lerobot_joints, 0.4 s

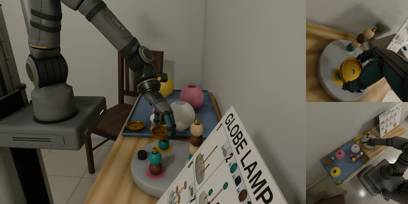R joints 40 13 40 130 -73 39 112, 434 -89 90, 0 0 -100, 58 -81 0, 63, tips 12 2 104, 18 77 106, 3 77 105. Torso joints 505. Base. Camera 479 -659 410, -12 92 -38, 99 12 -3
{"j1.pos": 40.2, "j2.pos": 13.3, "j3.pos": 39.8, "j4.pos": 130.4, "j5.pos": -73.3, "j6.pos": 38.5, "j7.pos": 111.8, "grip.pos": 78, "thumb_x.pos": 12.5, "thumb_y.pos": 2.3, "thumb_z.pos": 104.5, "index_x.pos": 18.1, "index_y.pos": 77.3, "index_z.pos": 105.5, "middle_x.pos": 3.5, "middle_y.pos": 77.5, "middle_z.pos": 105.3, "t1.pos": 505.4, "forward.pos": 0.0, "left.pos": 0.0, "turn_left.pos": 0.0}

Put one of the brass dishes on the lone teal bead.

{"j1.pos": 39.2, "j2.pos": 15.0, "j3.pos": 39.4, "j4.pos": 130.1, "j5.pos": -74.8, "j6.pos": 39.4, "j7.pos": 113.3, "grip.pos": 59, "thumb_x.pos": 13.7, "thumb_y.pos": 19.5, "thumb_z.pos": 104.6, "index_x.pos": 17.6, "index_y.pos": 66.5, "index_z.pos": 106.4, "middle_x.pos": 3.7, "middle_y.pos": 70.5, "middle_z.pos": 105.1, "t1.pos": 505.4, "forward.pos": 0.0, "left.pos": -0.1, "turn_left.pos": 0.0}
